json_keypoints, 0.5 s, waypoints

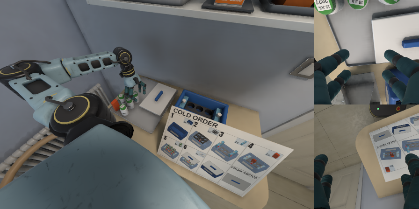R 353 -258 388, 0 0 -100, 0 100 0, 112, tips 19 -66 131, 19 66 131, -19 66 131, -19 -66 131. L 308 426 174, 3 -21 -98, 99 13 1, 51, tips 19 34 131, 19 -34 131, -19 -34 131, -19 34 131. Base. Head 46 53. Camera 104 54 625, 42 43 -80, 72 -70 0
{"right": {"points": [352.9, -258.4, 508.5, 352.6, -324.2, 388.5, 352.6, -192.5, 388.4], "thumb": [18.6, -65.9, 131.2], "index": [18.6, 65.7, 131.2], "middle": [-18.6, 65.7, 131.2], "ring": [-18.6, -65.7, 131.2]}, "left": {"points": [303.8, 451.5, 291.5, 343.1, 430.9, 174.4, 272.7, 421.7, 174.0], "thumb": [18.6, 33.7, 130.8], "index": [18.6, -33.5, 131.3], "middle": [-18.6, -33.7, 130.8], "ring": [-18.6, 33.8, 131.0]}, "base": [0.0, 0.0, 0.000], "head": [0.801, 0.924]}

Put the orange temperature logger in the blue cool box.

{"right": {"points": [352.7, -258.7, 508.3, 352.6, -324.6, 388.3, 352.6, -192.9, 388.4]}, "left": {"points": [203.3, 557.6, 270.0, 240.3, 531.8, 153.3, 169.1, 528.1, 153.3], "thumb": [18.6, 33.6, 130.7], "index": [18.6, -33.8, 130.5], "middle": [-18.6, -34.5, 130.8], "ring": [-18.6, 34.1, 131.0]}, "base": [-0.2, 0.0, 0.000], "head": [0.800, 0.923]}
